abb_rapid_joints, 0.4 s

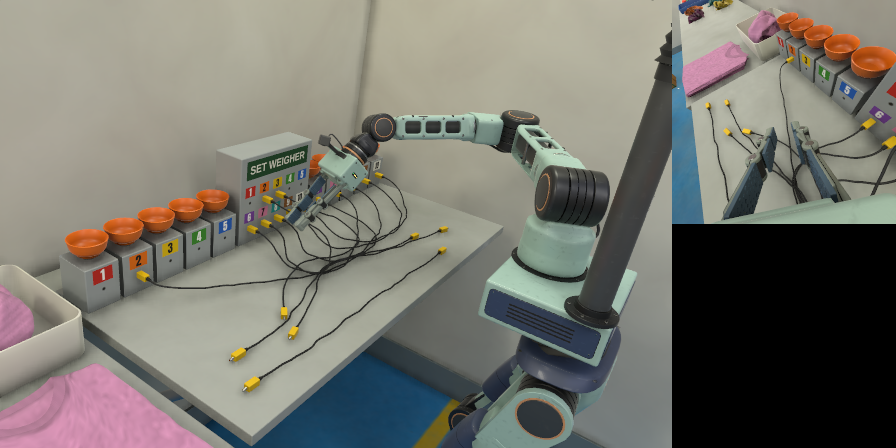R joints 60 87 89 111 -69 46 -26, 553 144 977, 24 67 -71, 94 -35 -1, 28. Torso joints 391. Camera -142 1078 1518, 49 -76 -42, -81 -58 11
MoveAbsJ [59.8,86.5,89.0,111.2,-68.5,46.0,-25.9], vmax, fine, tool0;
g_MoveTo 27.9;
Set_torso [390.8];

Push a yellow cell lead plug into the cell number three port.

MoveAbsJ [53.0,92.0,91.0,103.5,-60.7,57.1,-46.1], vmax, fine, tool0;
